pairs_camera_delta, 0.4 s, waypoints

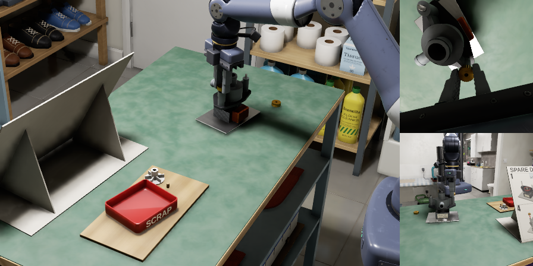R 59 -125 1769, -3 84 54, 58 46 -68, 24. Camera 969, 3 -84 -54

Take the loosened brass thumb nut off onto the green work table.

position x=+0 y=+0 z=+0 rotation rx=+1.7 ry=-43.5 rz=-27.7 grip=-24
